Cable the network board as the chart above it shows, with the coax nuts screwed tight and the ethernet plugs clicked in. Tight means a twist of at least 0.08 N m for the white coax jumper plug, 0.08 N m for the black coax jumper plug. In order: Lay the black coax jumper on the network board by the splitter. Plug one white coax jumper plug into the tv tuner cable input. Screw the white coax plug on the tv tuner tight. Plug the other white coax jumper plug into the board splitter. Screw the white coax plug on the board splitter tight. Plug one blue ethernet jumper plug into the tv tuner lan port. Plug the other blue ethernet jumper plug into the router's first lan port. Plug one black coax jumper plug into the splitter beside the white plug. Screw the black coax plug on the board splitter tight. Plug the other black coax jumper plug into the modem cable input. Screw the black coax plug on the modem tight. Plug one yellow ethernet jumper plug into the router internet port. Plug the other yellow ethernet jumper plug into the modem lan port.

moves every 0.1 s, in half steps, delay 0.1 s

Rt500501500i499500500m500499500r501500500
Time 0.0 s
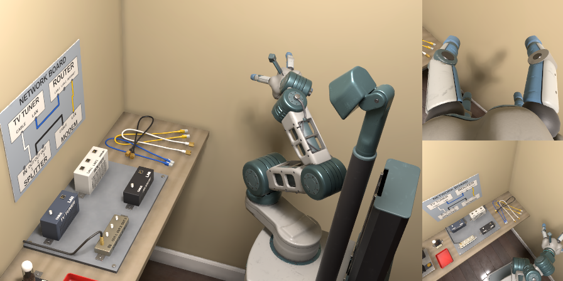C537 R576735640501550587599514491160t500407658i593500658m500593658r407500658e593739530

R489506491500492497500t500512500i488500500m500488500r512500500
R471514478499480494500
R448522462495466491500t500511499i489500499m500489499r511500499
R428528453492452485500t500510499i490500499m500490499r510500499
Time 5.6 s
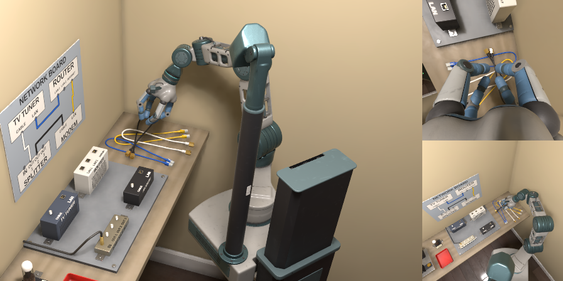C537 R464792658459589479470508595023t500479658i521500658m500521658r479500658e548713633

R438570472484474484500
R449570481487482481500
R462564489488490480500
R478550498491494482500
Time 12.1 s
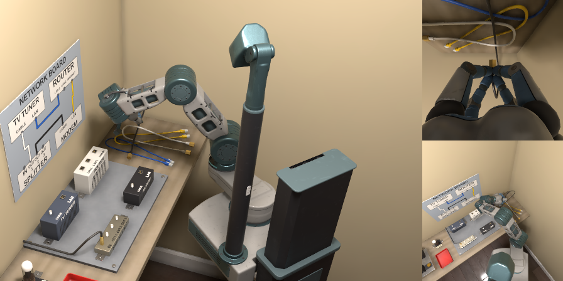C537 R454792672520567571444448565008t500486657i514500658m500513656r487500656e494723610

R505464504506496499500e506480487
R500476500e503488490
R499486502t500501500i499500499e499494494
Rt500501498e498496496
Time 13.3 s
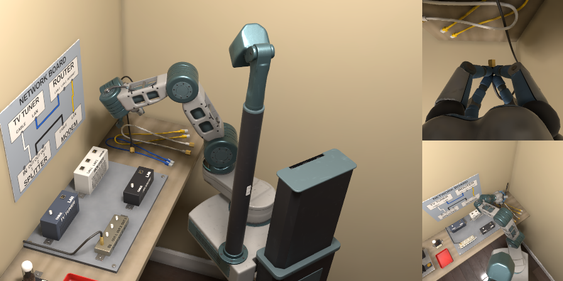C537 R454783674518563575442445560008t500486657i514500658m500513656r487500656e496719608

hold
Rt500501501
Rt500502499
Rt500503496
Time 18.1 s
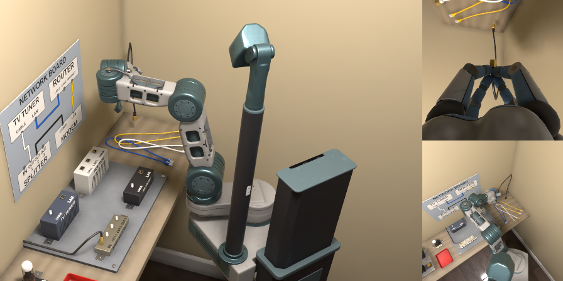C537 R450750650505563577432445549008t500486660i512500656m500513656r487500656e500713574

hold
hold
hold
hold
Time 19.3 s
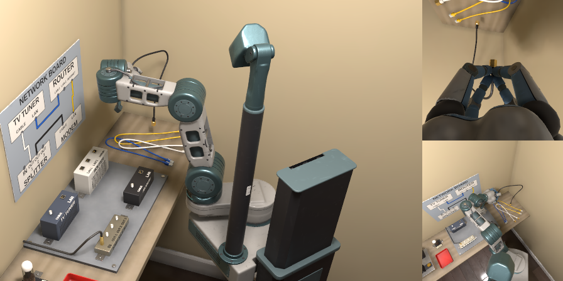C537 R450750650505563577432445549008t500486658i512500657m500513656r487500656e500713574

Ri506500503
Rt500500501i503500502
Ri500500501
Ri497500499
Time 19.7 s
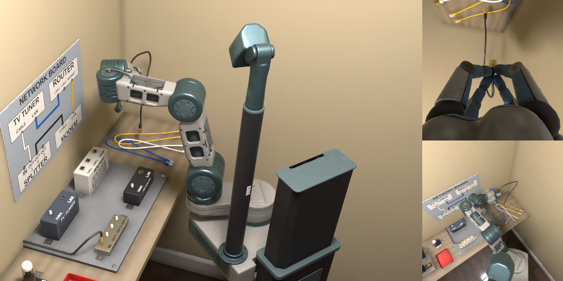C537 R450750650505563577432445549008t500486656i517500659m500513656r487500656e500713574

Ri494500497
Ri494500496
Rt500501500
Ri496500496
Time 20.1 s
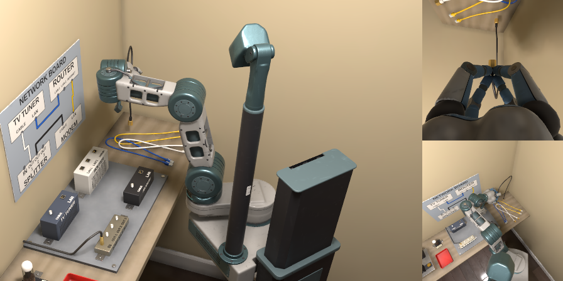C537 R450750650505563577432445549009t500486657i513500657m500513656r487500656e500713574

Rt500502500
Rt500503500i501500500
Ri502500502
Rt500502499i503500503
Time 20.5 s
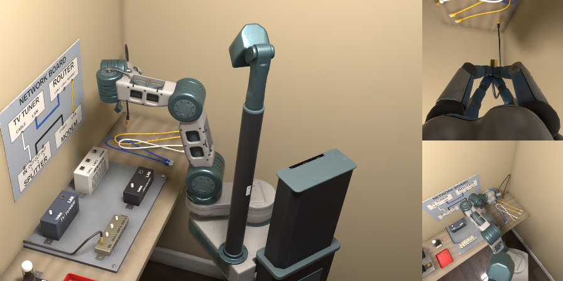C537 R450750650505563577432445549007t500487658i511500655m500513656r487500656e500713574

hold
Rt500501497i504500503
Rt500499498i505500503
Rt500499500i507500504
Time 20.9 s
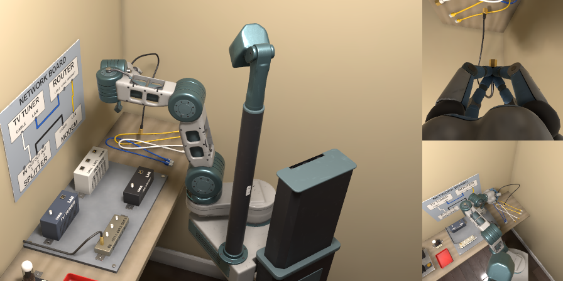C537 R450750650505563577432445549007t500487657i511500657m500513656r487500656e500713574

Ri509500504
Ri511500504r513500493
Ri512500504
Ri514500504m500487493
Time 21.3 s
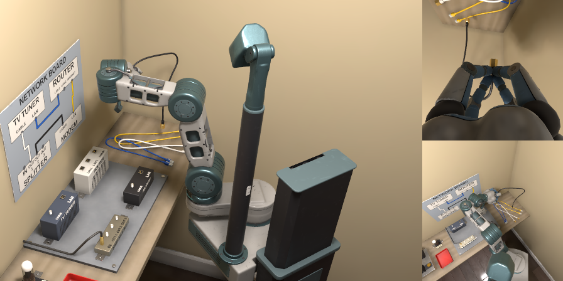C537 R450750650505563577432445549008t500486657i512500657m500513656r487500656e500713574

hold
Ri514500505r513500493
hold
Ri513500505
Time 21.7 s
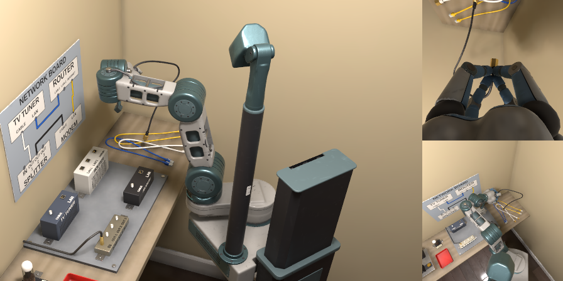C537 R450750650505563577432445549007t500486657i513500657m500513656r487500656e500713574

Ri512500505
Ri511500505
Ri510500504
hold
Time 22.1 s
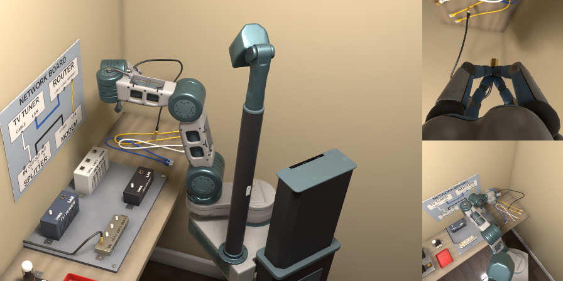C537 R450750650505563577432445549007t500486657i513500657m500513656r487500656e500713574

hold
Ri509500504
hold
hold
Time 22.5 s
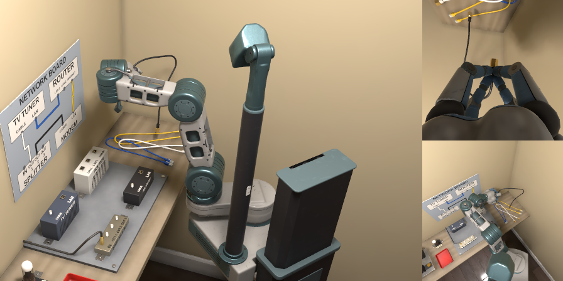C537 R450750650505563577432445549007t500486657i513500657m500513656r487500656e500713574

hold
hold
hold
hold
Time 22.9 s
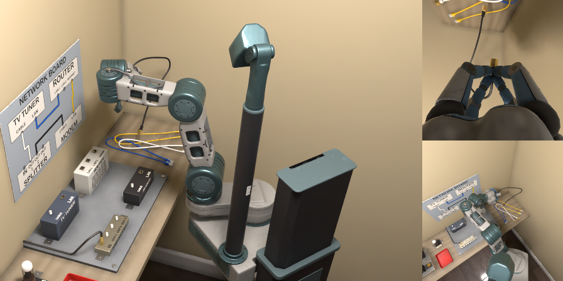C537 R450750650505563577432445549008t500486657i513500657m500513656r487500656e500713574

hold
hold
hold
Ri510500504
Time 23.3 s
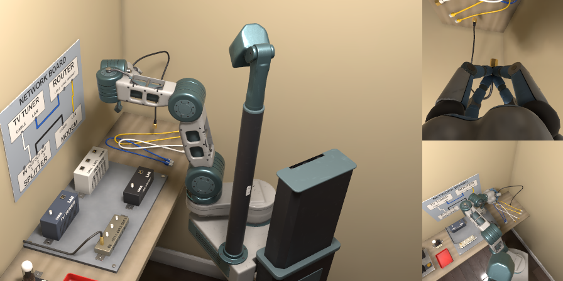C537 R450750650505563577432445549008t500486657i513500657m500513656r487500656e500713574

hold
hold
hold
hold
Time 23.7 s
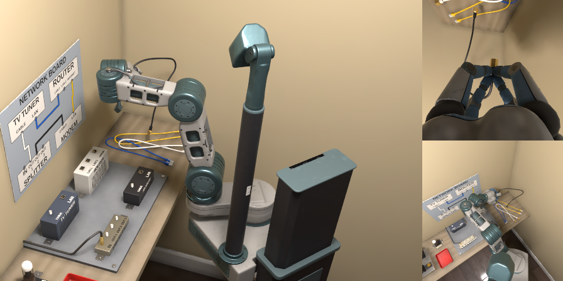C537 R450750650505563577432445549007t500486657i513500657m500513656r487500656e500713574

hold
Ri510500505
hold
Ri511500505
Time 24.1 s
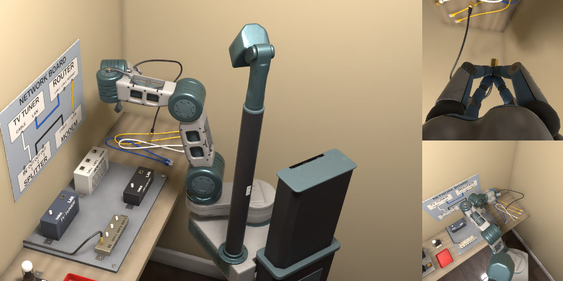C537 R450750650505563577432445549007t500486657i513500657m500513656r487500656e500713574

hold
Ri513500504m500487493
Ri514500504
Ri513500504
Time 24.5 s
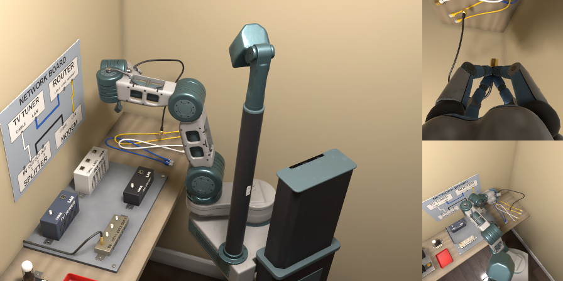C537 R450750650505563577432445549007t500486657i513500657m500513656r487500656e500713574

Ri514500505
hold
Ri513500505
Ri512500505
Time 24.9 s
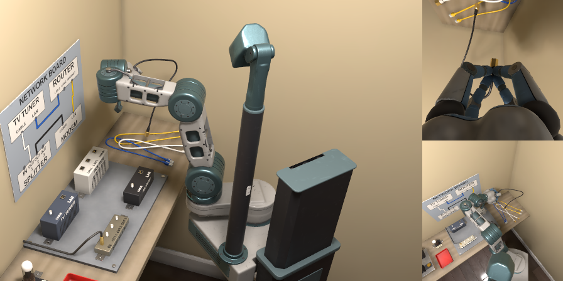C537 R450750650505563577432445549007t500486657i513500657m500513656r487500656e500713574

hold
Ri511500505
hold
hold
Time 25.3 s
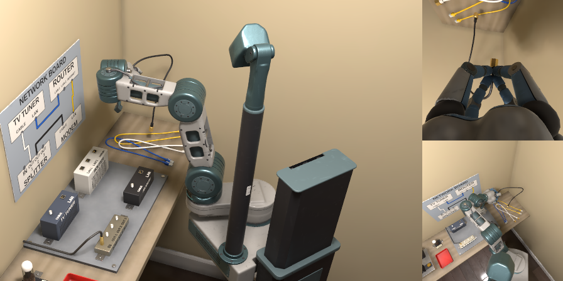C537 R450750650505563577432445549007t500486657i513500657m500513656r487500656e500713574

hold
Ri512500505
hold
Ri513500505
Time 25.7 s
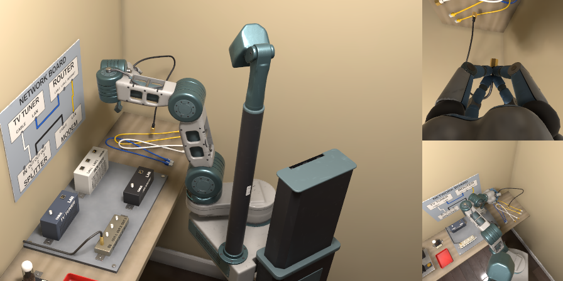C537 R450750650505563577432445549007t500486657i513500657m500513656r487500656e500713574

Ri514500505
hold
Ri515500505
hold
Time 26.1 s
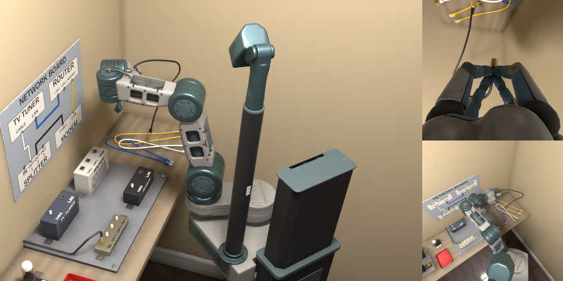C537 R450750650505563577432445549007t500486657i513500657m500513656r487500656e500713574

hold
hold
hold
hold
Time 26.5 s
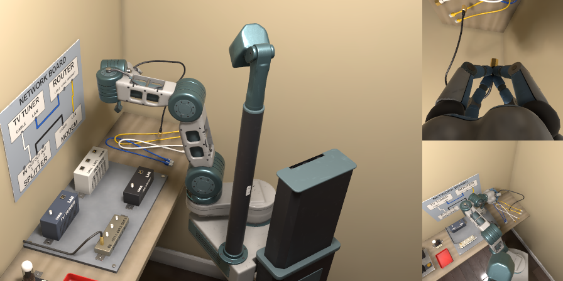C537 R450750650505563577432445549007t500486657i513500657m500513656r487500656e500713574

hold
hold
hold
Ri514500505
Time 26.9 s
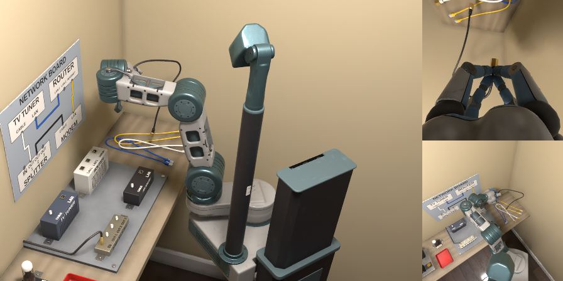C537 R450750650505563577432445549007t500486657i513500657m500513656r487500656e500713574

hold
hold
hold
hold
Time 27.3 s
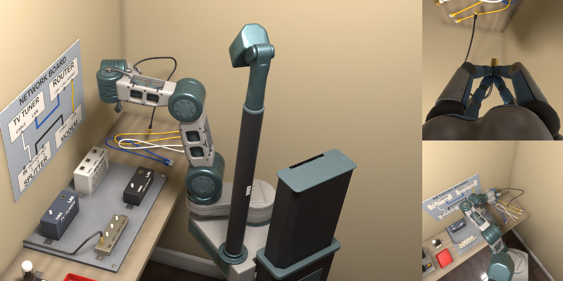C537 R450750650505563577432445549007t500486657i513500657m500513656r487500656e500713574

Ri513500505
hold
hold
hold
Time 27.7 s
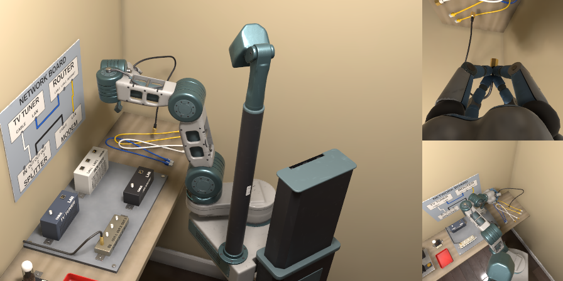C537 R450750650505563577432445549007t500486657i513500657m500513656r487500656e500713574

hold
hold
hold
hold
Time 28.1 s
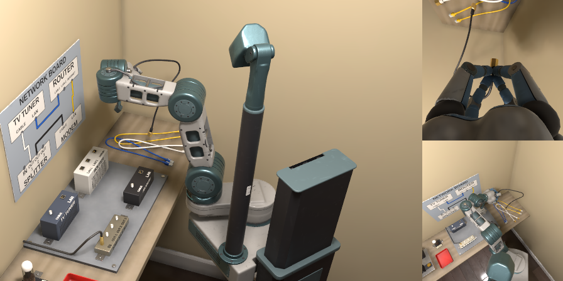C537 R450750650505563577432445549007t500486657i513500657m500513656r487500656e500713574

hold
hold
hold
hold
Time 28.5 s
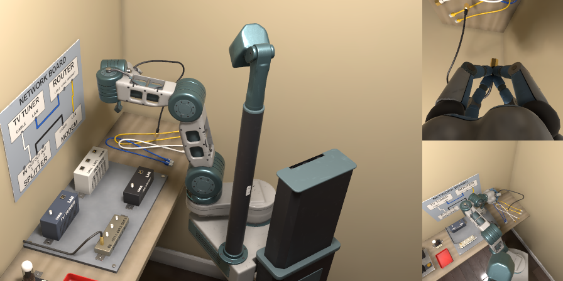C537 R450750650505563577432445549007t500486657i513500657m500513656r487500656e500713574

hold
hold
Ri512500505
hold
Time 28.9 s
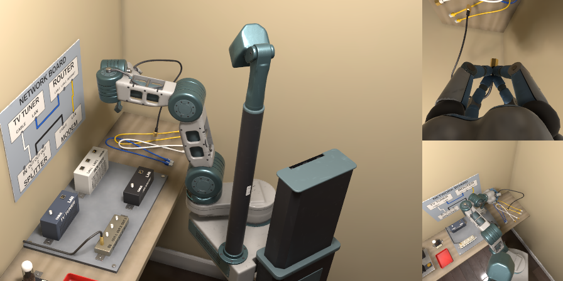C537 R450750650505563577432445549007t500486657i513500657m500513656r487500656e500713574

hold
hold
Ri513500505
R501500496
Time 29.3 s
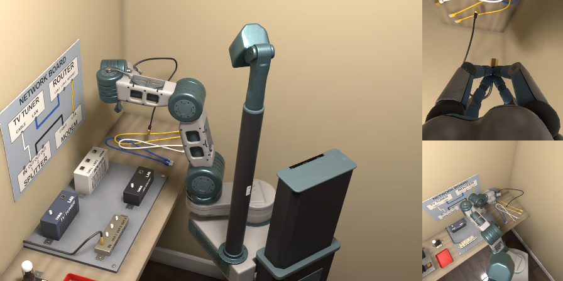C537 R450750650505563577432445549007t500486657i513500657m500513656r487500656e500713574

R500498487500498500500i514500505e501500483
R497496472500494500500e506500471
R493494450500490500500i515500505e515498457
R490492437502486501500e524496450
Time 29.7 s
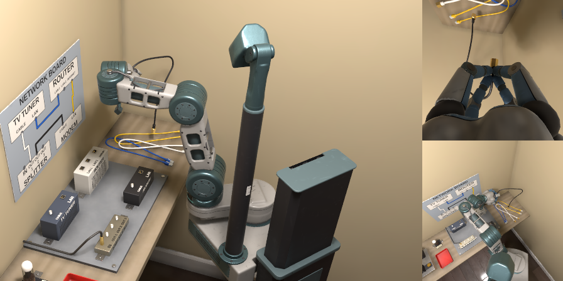C537 R449749645502563577431445547007t500486657i513500657m500513656r487500656e501713571

R491492430500484503500e533496444
R491492430499482504500e539496447
R489492429499480504500e541496456
R486494429499480504500i514500505e541496466
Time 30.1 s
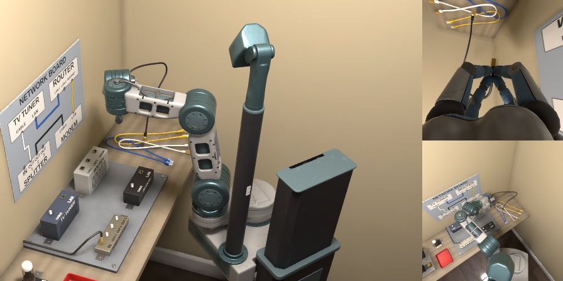C537 R447747631491563577427443538007t500486657i513500657m500513656r487500656e508712560

R488494430499482504500
R488496430499482504500i513500505
R488496430499482504500
R488498430499482504500i512500505e529498472
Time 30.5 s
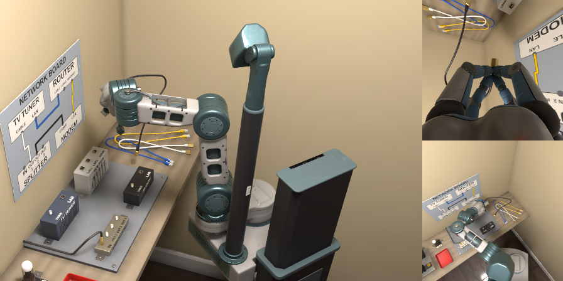C537 R444747615478563574424441528007t500486657i513500657m500513656r487500656e516711554

R486498429500484503500e526500469
R486498429500484503500
R485500430500484503500i498500499m500485492
R487502432500486503500i492500497
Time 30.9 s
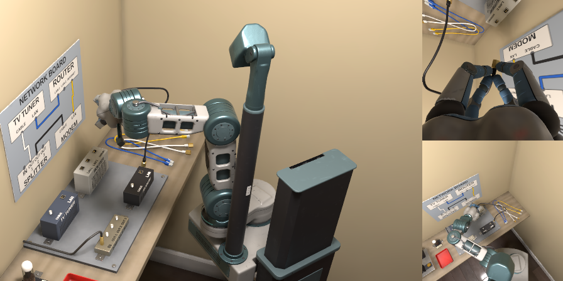C537 R440746600468562571423439519008t500486657i524500662m500513656r487500656e522711548

R488502430497486503500i491500497r514500493
R486502429497486503500i493500497e508500494
R488504430499486502500i491500496e503500497
R487508432499486502500i489500494e498500496
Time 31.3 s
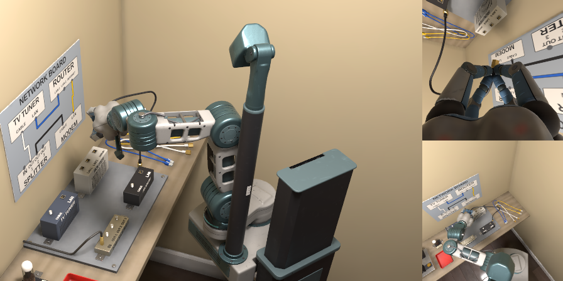C537 R437747584459562567423437511008t500486657i516500659m500513656r487500657e524711545

R487510432496488502500i489500494r514500492e496500492
R487514432494488501500i494500496e493500489
R487520434493490499500i501500500e493502489
R487528437491492498500i503500501
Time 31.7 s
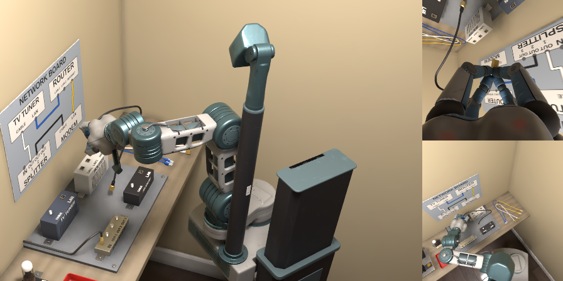C537 R434749569453563561423437506008t500486657i510500655m500513656r487500657e524711544

R486536442487494497500i503500502
R487544450483496496500
R490554468477502494500i502500502
R492562485469510490500i504500503
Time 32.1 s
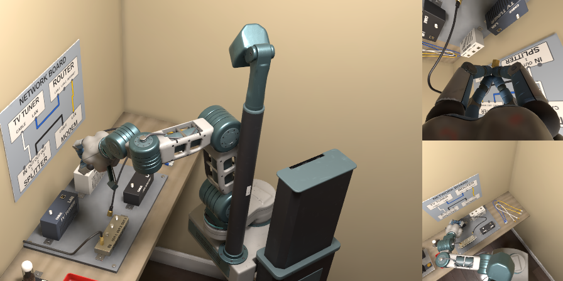C537 R431758557452570553421439510008t500486657i512500656m500513656r487500657e522711541

R492566504466516487500i506500503
R493564518465520486500i506500503
R497560526465524486500i505500502
R499556533465526486500i501500500
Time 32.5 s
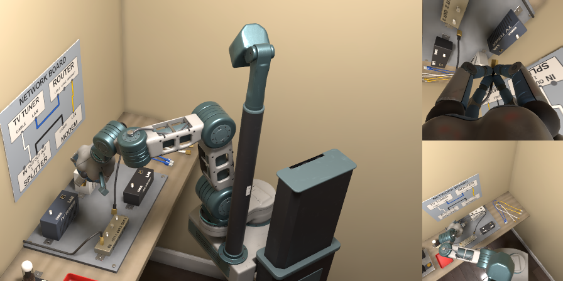C537 R430772558466585539419452534007t500486657i517500659m500513656r487500657e517711545

R499552536465526486500i497500497
R501548540466526487500i496500497
R504548542467528486500i497500498
R504550545467528486500i498500500
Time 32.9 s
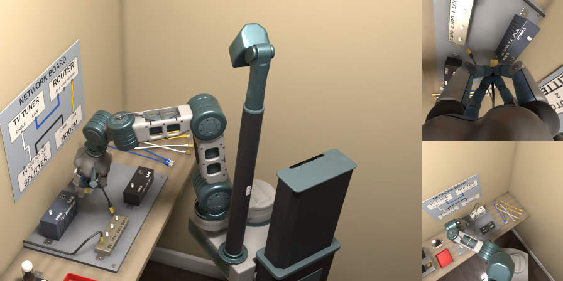C537 R431784565481596523425471559008t500486657i515500657m500513656r487500657e513711553

R504552548466528487500i498500500
R506552549466528490500i497500500
R512552549466528490500i496500500
R513552547464528493500
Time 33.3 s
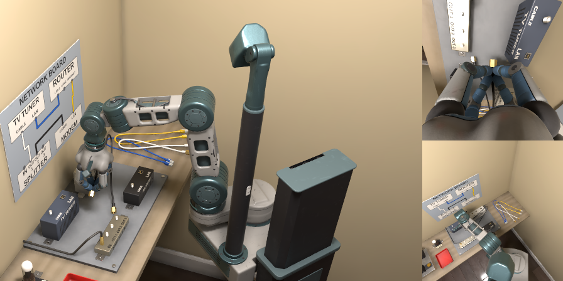C537 R432795574493600502438494578008t500486657i514500658m500513656r487500657e507712563

R513554544463526498500t500500501i496500499
R512548539463524503500i496500497
R508540530465520507500i498500497
R506532524472516508500i501500498
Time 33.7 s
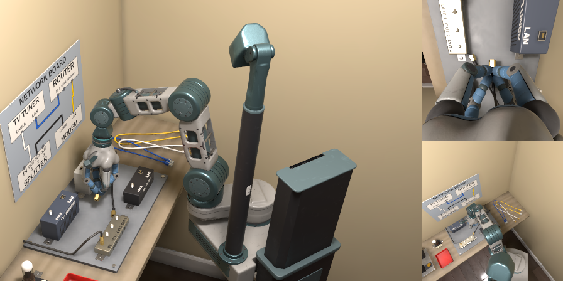C537 R435805581494598481451513586008t500486658i512500658m500513656r487500657e502713575

R506524518481512507500i502500500
R504514511488506505500t500500499
R501506506i501500501
R500504503497502500500
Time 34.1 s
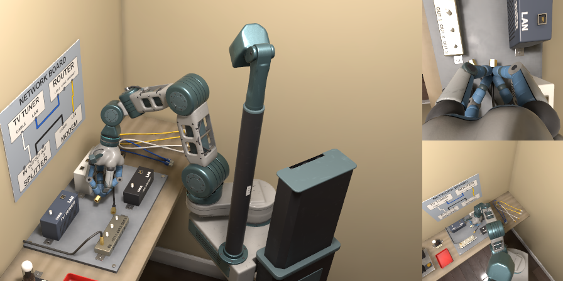C537 R436810584487594467458525587008t500486658i513500657m500513656r487500657e500714583

hold
hold
hold
R502508501496498502500
